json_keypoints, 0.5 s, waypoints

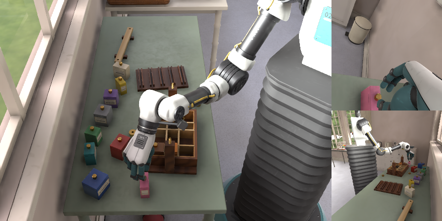R 567 -271 103, 4 1 -100, 96 27 4, 22, tips 15 28 124, 24 65 126, 6 65 125, -10 40 66, -21 39 60. Base. Camera 1028 226 1030, -54 -47 -70, -66 75 0
{"arm": {"points": [562.7, -272.8, 222.7, 547.0, -277.1, 102.0, 587.1, -265.8, 103.6], "thumb": [15.3, 28.4, 124.4], "index": [23.8, 64.7, 125.6], "middle": [6.5, 65.4, 125.4], "ring": [-9.9, 40.2, 65.8], "little": [-21.4, 39.4, 59.8]}, "base": [0.0, 0.0, 0.000]}

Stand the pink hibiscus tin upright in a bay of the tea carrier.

{"arm": {"points": [563.1, -272.6, 199.8, 552.3, -275.6, 79.2, 583.2, -266.9, 80.5], "thumb": [15.3, 33.4, 124.4], "index": [23.8, 58.7, 125.6], "middle": [6.5, 60.4, 125.4], "ring": [-9.9, 40.1, 65.8], "little": [-21.2, 39.3, 59.3]}, "base": [0.1, 0.0, 0.000]}
